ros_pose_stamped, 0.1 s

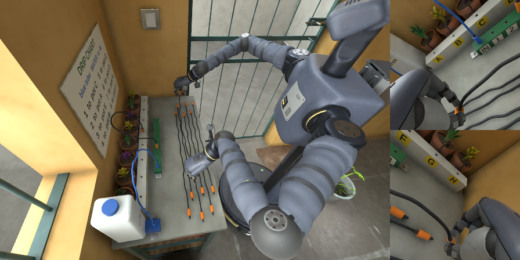R 622 -269 82, 10 -13 -99, 99 15 8, 1, tips 15 36 124, 16 59 126, 7 45 62, -10 43 56, -22 41 51. L 460 243 82, -5 8 -100, -92 -39 1, 1, tips 15 -36 124, 16 -59 126, 7 -45 63, -10 -43 56, -22 -42 51. Base. Camera 445 585 751, 5 -66 -75, -99 -14 6
right_pose: {position: {x: 0.6221, y: -0.2692, z: 0.0818}, orientation: {x: 0.653, y: 0.753, z: -0.017, w: 0.079}}
right_gripper: {position: 0.0011}
right_thumb: {thumb_x: 0.0149, thumb_y: 0.0359, thumb_z: 0.1242}
right_index: {index_x: 0.0156, index_y: 0.0592, index_z: 0.1258}
right_middle: {middle_x: 0.0067, middle_y: 0.0448, middle_z: 0.0624}
right_ring: {ring_x: -0.0105, ring_y: 0.0429, ring_z: 0.0558}
right_little: {little_x: -0.0220, little_y: 0.0415, little_z: 0.0509}
left_pose: {position: {x: 0.4605, y: 0.2429, z: 0.0825}, orientation: {x: -0.834, y: 0.550, z: 0.042, w: 0.020}}
left_gripper: {position: 0.0011}
left_thumb: {thumb_x: 0.0150, thumb_y: -0.0358, thumb_z: 0.1241}
left_index: {index_x: 0.0162, index_y: -0.0590, index_z: 0.1260}
left_middle: {middle_x: 0.0068, middle_y: -0.0448, middle_z: 0.0625}
left_ring: {ring_x: -0.0104, ring_y: -0.0434, ring_z: 0.0555}
left_little: {little_x: -0.0219, little_y: -0.0422, little_z: 0.0506}
base: {forward: 0.0000, left: 0.0000, turn_left: 0.000}

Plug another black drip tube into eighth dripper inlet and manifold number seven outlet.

right_pose: {position: {x: 0.6122, y: -0.2675, z: 0.0955}, orientation: {x: 0.686, y: 0.726, z: 0.038, w: 0.041}}
right_gripper: {position: 0.0006}
right_thumb: {thumb_x: 0.0168, thumb_y: 0.0490, thumb_z: 0.1198}
right_index: {index_x: 0.0178, index_y: 0.0440, index_z: 0.1206}
right_middle: {middle_x: 0.0066, middle_y: 0.0450, middle_z: 0.0625}
right_ring: {ring_x: -0.0107, ring_y: 0.0432, ring_z: 0.0556}
right_little: {little_x: -0.0213, little_y: 0.0406, little_z: 0.0515}
left_pose: {position: {x: 0.4514, y: 0.2366, z: 0.0953}, orientation: {x: -0.834, y: 0.551, z: -0.012, w: -0.026}}
left_gripper: {position: 0.0000}
left_thumb: {thumb_x: 0.0170, thumb_y: -0.0498, thumb_z: 0.1193}
left_index: {index_x: 0.0183, index_y: -0.0441, index_z: 0.1208}
left_middle: {middle_x: 0.0068, middle_y: -0.0449, middle_z: 0.0625}
left_ring: {ring_x: -0.0106, ring_y: -0.0437, ring_z: 0.0552}
left_little: {little_x: -0.0212, little_y: -0.0412, little_z: 0.0513}
base: {forward: 0.0001, left: 0.0000, turn_left: 0.000}
